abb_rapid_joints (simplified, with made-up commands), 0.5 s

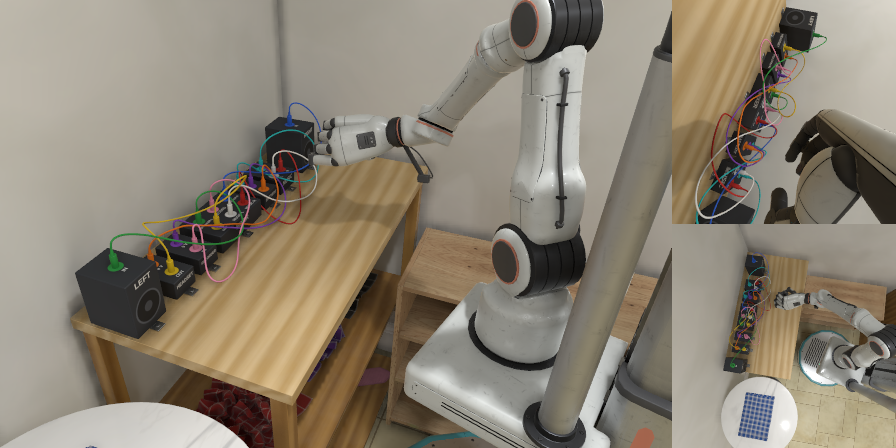R joints 35 6 131 -58 -57 -16, 632 -194 1029, 82 -38 -42, 42 91 -1, 26, tips 23 33 155, 23 100 156, 9 62 106, -14 57 94, -30 55 85. Torso joints 503. Base. Camera -112 773 1620, 50 -67 -55, -80 -60 1
MoveAbsJ [35.1,6.4,131.5,-57.8,-56.8,-16.5], v10, fine, tool0;
g_MoveTo 26.4;
Set_thumb [23.4,33.3,154.7];
Set_index [23.4,100.2,156.2];
Set_middle [8.6,61.8,105.7];
Set_ring [-14.0,57.0,93.6];
Set_little [-30.2,55.4,84.5];
Set_torso [502.8];
Set_base [0.0,0.0,0.0];

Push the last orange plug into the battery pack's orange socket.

Stop;
